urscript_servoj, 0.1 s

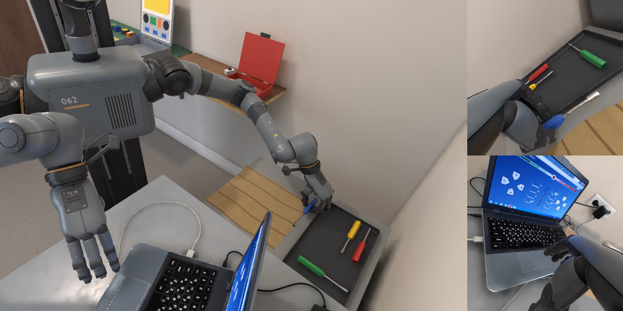R joints 71 61 -47 117 -117 92 -115, 501 -68 266, 0 0 -100, 100 0 0, 96, tips 17 -13 122, 29 106 123, 6 107 125, -18 107 121. L joints -11 66 2 107 45 -63 41, 497 525 57, -8 -3 -100, -91 -40 8, 14, tips 16 -29 124, 25 -59 125, 6 -60 123, -13 -41 58. Torso joints 431. Base. Camera 863 -9 753, -65 39 -65, 47 88 6
servoj([1.2473, 1.0618, -0.8159, 2.0425, -2.0436, 1.6143, -2.0011]) # right
rq_move(0) # right
set_thumb([0.017, -0.013, 0.122]) # right
set_index([0.029, 0.106, 0.123]) # right
set_middle([0.006, 0.107, 0.125]) # right
set_ring([-0.018, 0.107, 0.121]) # right
servoj([-0.1951, 1.1578, 0.0431, 1.8727, 0.7836, -1.0989, 0.7083]) # left
rq_move(218) # left
set_thumb([0.016, -0.029, 0.124]) # left
set_index([0.025, -0.059, 0.125]) # left
set_middle([0.006, -0.060, 0.123]) # left
set_ring([-0.013, -0.041, 0.058]) # left
set_torso([0.431])
set_base([0.000, 0.000, 0.0000])

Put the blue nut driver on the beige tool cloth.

servoj([1.2489, 1.0620, -0.8149, 2.0422, -2.0425, 1.6157, -2.0016]) # right
servoj([-0.3564, 1.1526, 0.1351, 2.0388, 0.7950, -1.1557, 0.7516]) # left
rq_move(255) # left
set_thumb([0.019, -0.041, 0.120]) # left
set_index([0.024, -0.051, 0.122]) # left
set_middle([0.006, -0.057, 0.122]) # left
set_ring([-0.013, -0.042, 0.057]) # left
set_torso([0.430])
set_base([0.000, 0.000, -0.0004])
